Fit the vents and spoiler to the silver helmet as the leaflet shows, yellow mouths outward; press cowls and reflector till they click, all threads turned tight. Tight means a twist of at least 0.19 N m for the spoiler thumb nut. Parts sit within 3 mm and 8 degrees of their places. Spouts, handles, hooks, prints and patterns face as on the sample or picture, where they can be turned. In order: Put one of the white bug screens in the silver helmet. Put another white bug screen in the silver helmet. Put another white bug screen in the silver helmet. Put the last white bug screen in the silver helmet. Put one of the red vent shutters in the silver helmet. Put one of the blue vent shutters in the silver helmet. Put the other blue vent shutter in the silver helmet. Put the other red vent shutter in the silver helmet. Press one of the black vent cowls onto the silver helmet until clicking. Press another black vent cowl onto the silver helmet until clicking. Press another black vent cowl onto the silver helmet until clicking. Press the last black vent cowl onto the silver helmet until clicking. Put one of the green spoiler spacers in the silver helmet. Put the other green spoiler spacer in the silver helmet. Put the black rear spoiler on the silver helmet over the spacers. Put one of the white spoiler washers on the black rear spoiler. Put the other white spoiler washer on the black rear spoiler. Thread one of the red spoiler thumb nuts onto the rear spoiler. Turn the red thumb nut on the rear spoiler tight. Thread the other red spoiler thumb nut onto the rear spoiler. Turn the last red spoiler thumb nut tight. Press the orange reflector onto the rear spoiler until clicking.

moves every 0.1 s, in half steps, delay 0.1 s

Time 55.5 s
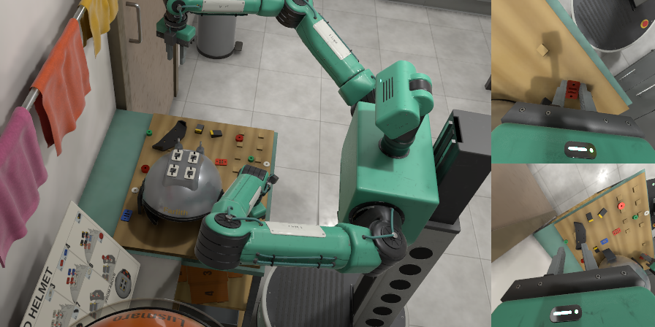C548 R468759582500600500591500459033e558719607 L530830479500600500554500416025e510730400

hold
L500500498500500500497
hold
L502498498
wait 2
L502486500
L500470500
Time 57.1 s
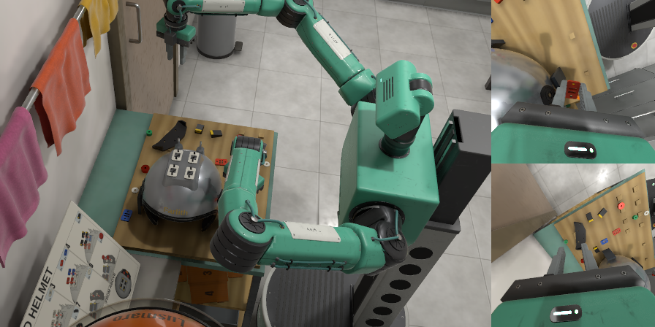C548 R468759582500600500591500459033e558719607 L521795478500600501581500442025e521712389

L450400502500462500500e526460495
L446404502500462502500e522464501
L438410502500464502500e514472508
L430422504500466500500e509480516
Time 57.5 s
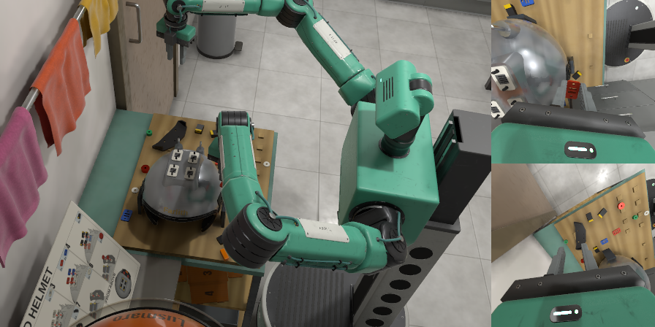C548 R468759582500600500591500459033e558719607 L510774479500600500594500466025e526704389

L424438504500468500500
L424458502500472500500
L434480502500482502500
L448500500500490502500
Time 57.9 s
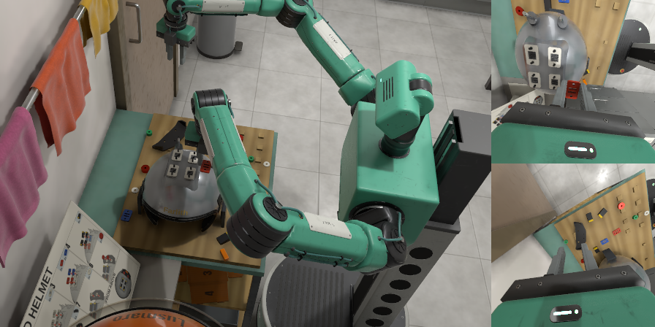C548 R468759582500600500591500459033e558719607 L494762480501600500599499487025e525702393

L466512499
L480518499
L492518500
L500514500
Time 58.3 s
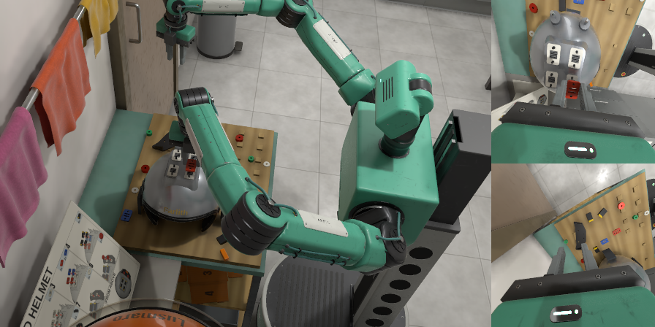C548 R468759582500600500591500459033e558719607 L487765480500600500599500490025e523705394

L502506498
L502502498
hold
hold
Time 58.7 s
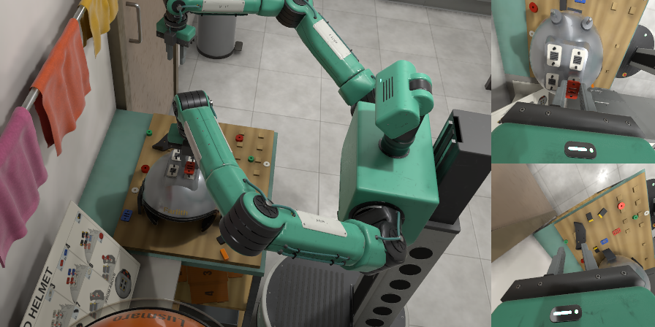C548 R468759582500600500591500459033e558719607 L487767480500600500599500490025e523705394

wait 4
L502500498
L502504498500498500500
L502506498e498500504
L502506498e498500504
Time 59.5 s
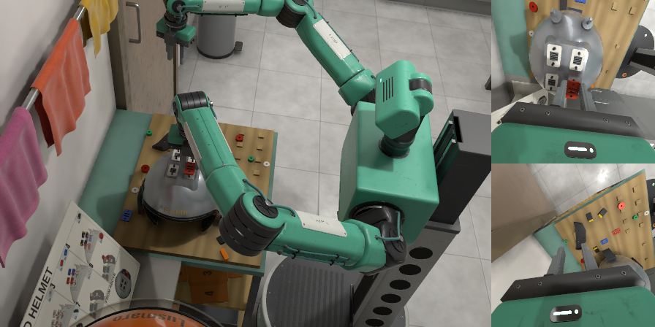C548 R468759582500600500591500459033e558719607 L487768480500600500600500491025e523705394

L502504498e498502504
L502506498
L502508498
L502508498
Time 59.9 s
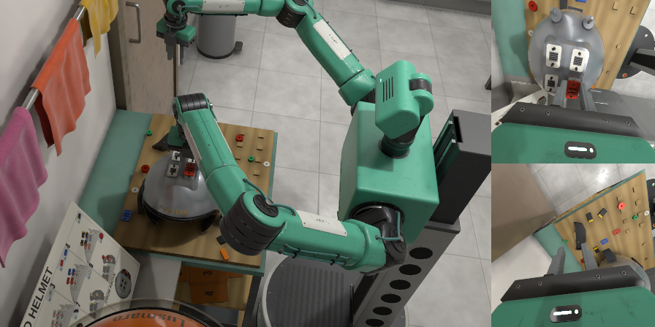C548 R468759582500600500591500459033e558719607 L487769480500600500600500491025e523705394

L502508498
L502508498
L502506498
hold
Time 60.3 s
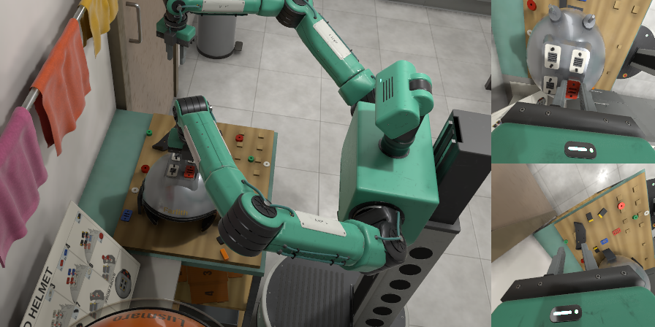C548 R468759582500600500591500459033e558719607 L487771480500600500600500491025e522706394

hold
L502498498500500500508
hold
hold
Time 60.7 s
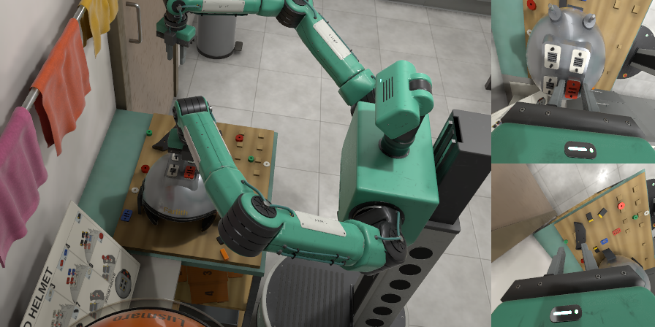C548 R468759582500600500591500459033e558719607 L487771480500600500600500491033e522706394

hold
L502486500
L500474500500498500500
L488462498500488500500
L468460497500474500520
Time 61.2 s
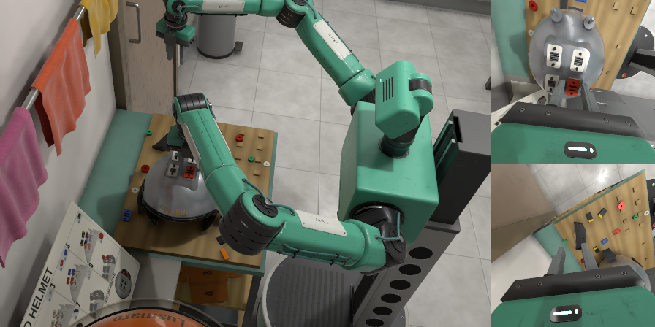C548 R468759582500600500591500459033e558719607 L486767480500600500600500494033e523705395

L436472494500458500500
L408492493500448500500e485508540
L398516493500444498500e476520551
L402532495498442496500
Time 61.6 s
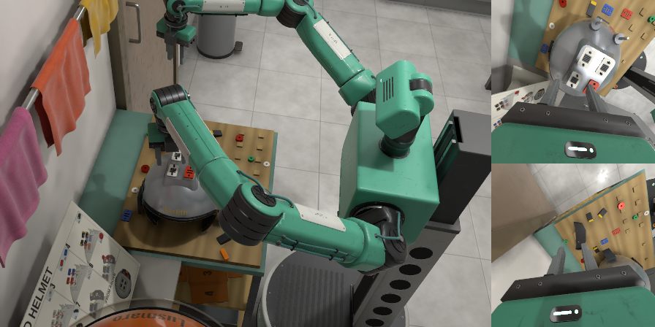C548 R468759582500600500591500459033e558719607 L468765479501600500596499528053e521706402

L412550493498442496500
L420562495498442496500
L430578494496442496500
L442588496496442496500
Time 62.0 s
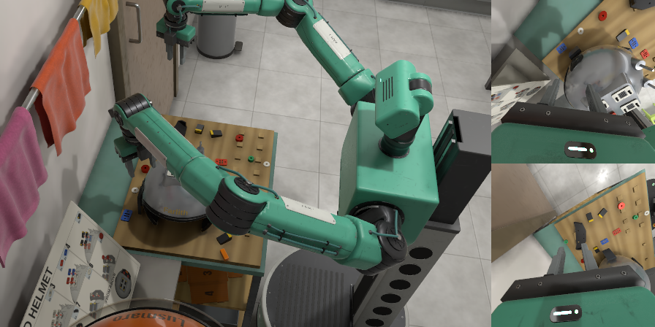C548 R468759582500600500591500459033e558719607 L451777478506600499576496565053e514715413

L452598498496442496500
L460600499494442496500
L466602501494442496500
L474600503494446496500
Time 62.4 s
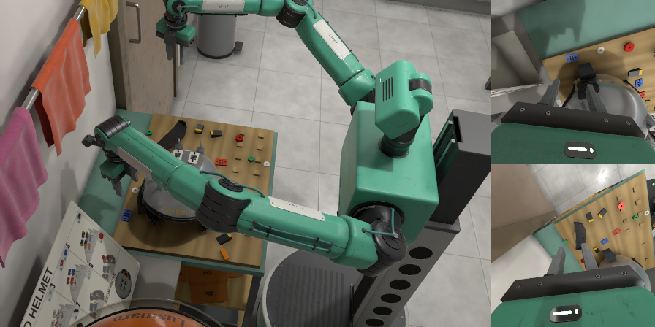C548 R468759582500600500591500459033e558719607 L441798478510600499542497591053e508729421

L482594503494452496500
L488586500496460496500
L496568500496472498500
L500552498498482498500
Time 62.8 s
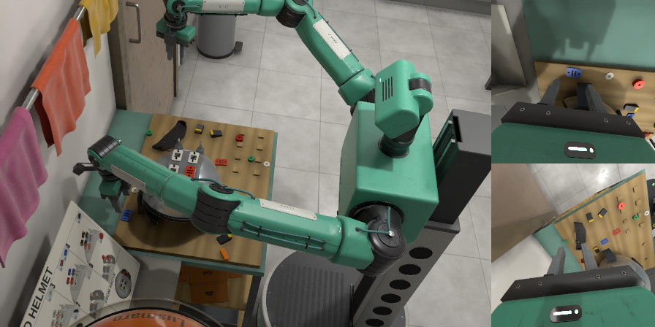C548 R468759582500600500591500459033e558719607 L438817479513599498513500599053e506742427

L502534500
L502520498500498500500
L504508498
L504504498
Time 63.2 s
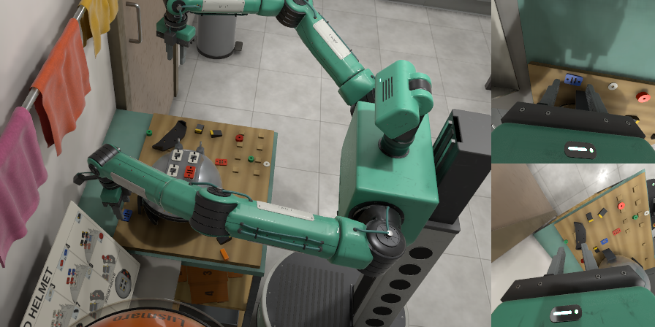C548 R468759582500600500591500459033e558719607 L438822479514599498510500600053e505745428

hold
hold
hold
L508504498500504500500
L512514500500510500500
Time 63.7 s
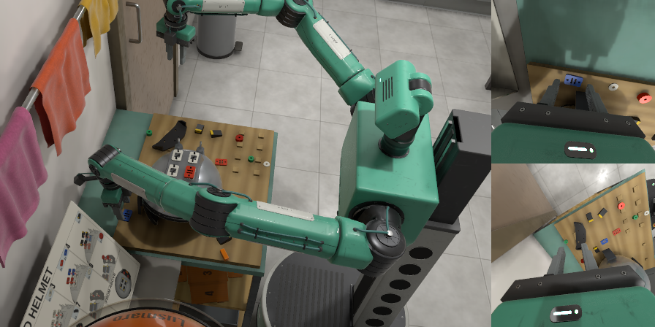C548 R468759582500600500591500459033e558719607 L438823479514599498511500599053e505745428

L512526500500510500500
L510534498500508500500
L508526498
L504514498
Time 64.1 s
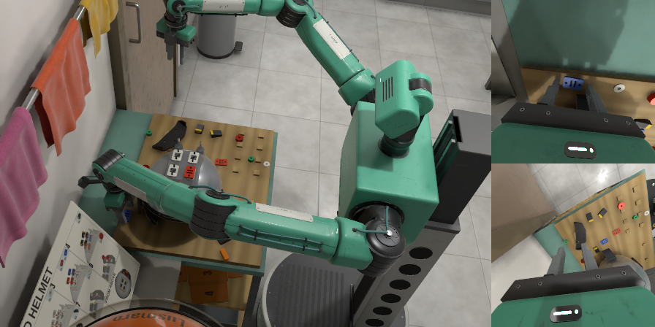C548 R468759582500600500591500459033e558719607 L440829479514599497517500599053e505748428

hold
hold
L504498498500500500490
hold
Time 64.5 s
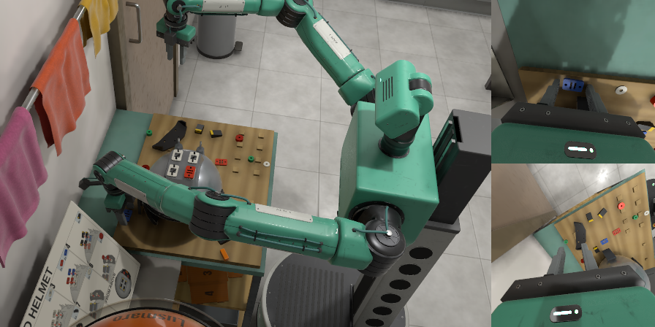C548 R468759582500600500591500459033e558719607 L440830479514599497517500599045e505748428

hold
L502500498
L502500498500500502493
hold
hold
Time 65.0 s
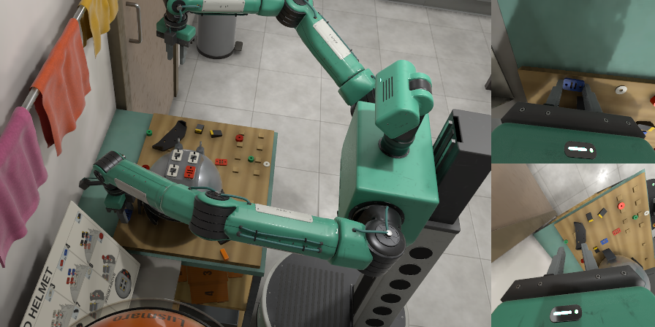C548 R468759582500600500591500459033e558719607 L440830479513599497517501599039e505748427

hold
L502486498
L500470500
L500440506502498500500
L504418514
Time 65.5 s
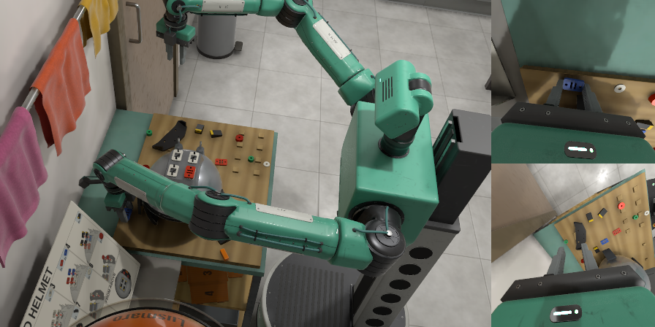C548 R468760582500600500591500459033e558719607 L440826480513599497517501599039e505745427

L511402524500496500500
L521396533500496500500
L529392533500494500500
L537392525500494500500
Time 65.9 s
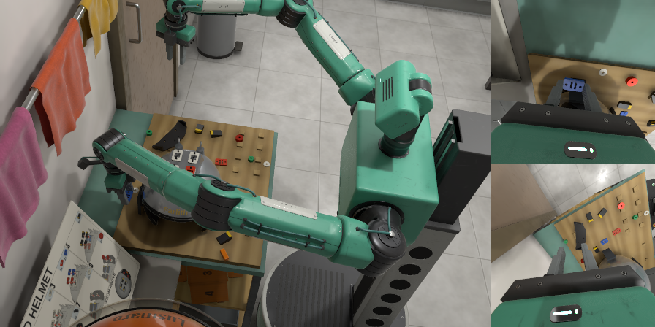C548 R468759582500600500591500459033e558719607 L442806486513599498514500599039e508734429

L542396511500494500500
L550398496
L558402484500496498500
L563408478
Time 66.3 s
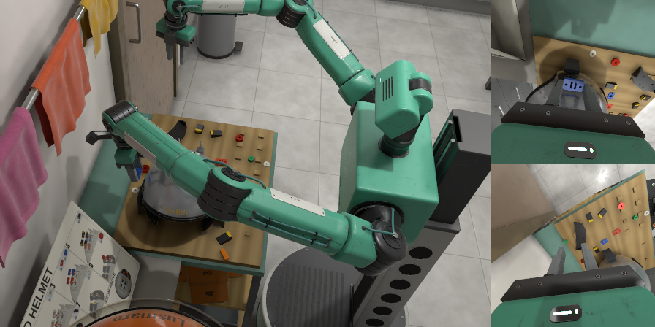C548 R468759582500600500591500459033e558719607 L452784488513599498510500599039e512719422

L569416482
L572422490e531442467
L572436506
L567452520
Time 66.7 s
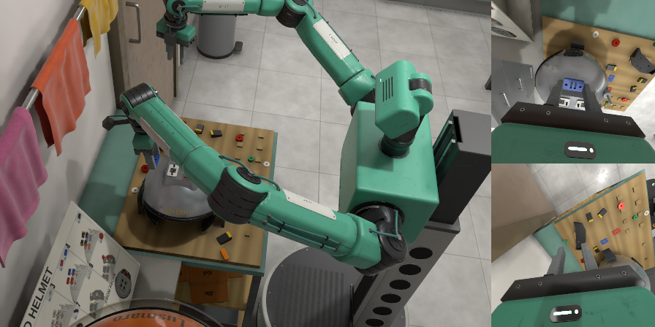C548 R468759582500600500591500459033e558719607 L466767485513599499509500600039e519706414

L553474528
L539492529
L525508521
L514514514
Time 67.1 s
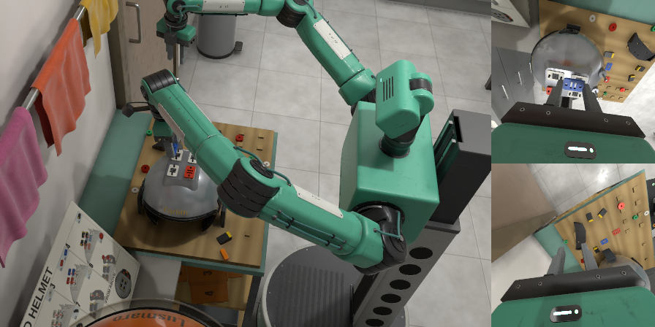C548 R468759582500600500591500459033e558719607 L476763491514599498509500600039e521703415

L508516504
L504514500
L502508498
hold
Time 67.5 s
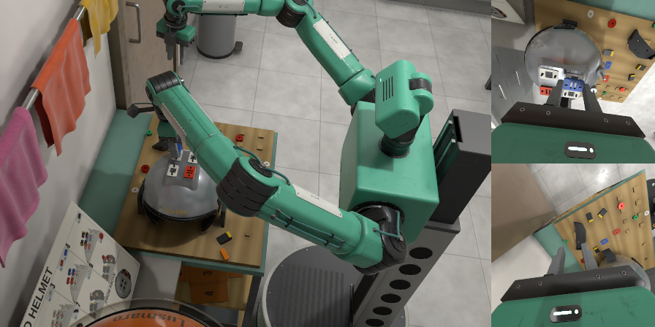C548 R468759582500600500591500459033e558719607 L477766492514599498509500600039e520704415

hold
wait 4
L502500498
L504504500
L504508500
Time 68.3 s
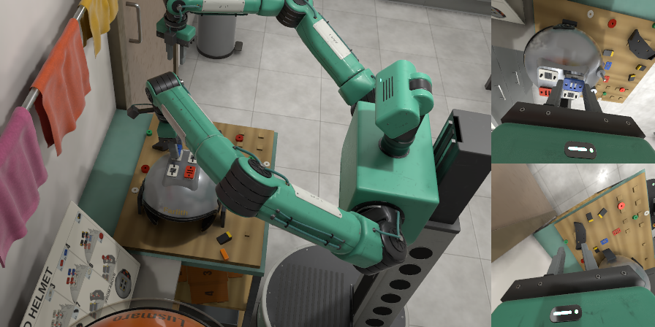C548 R468759582500600500591500459033e558719607 L477767493514599498509500600039e520704416

L504506498
L502506498
L502506498
L502508498
